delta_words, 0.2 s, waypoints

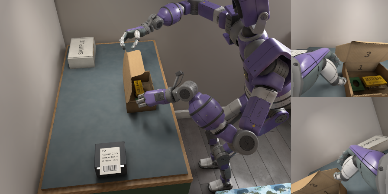R -89 720 1145, -22 40 -89, -98 -7 21, 32, tips 15 24 124, 21 70 125, 4 71 125, -13 71 122. L 7 794 826, -30 76 57, 94 12 33, 45, tips 15 -17 124, 21 -77 125, 4 -77 126, -12 -77 122. Base. Camera 1796, 0 69 72, 100 0 0

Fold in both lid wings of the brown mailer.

R left 1 near 1 tipaway 0t500500500i500500500m501500500r500500500 L left 9 up 26 near 40 tipaway 11 ccw 3 tipleft 3 open 1t500501500i500500500m500500500r500499500
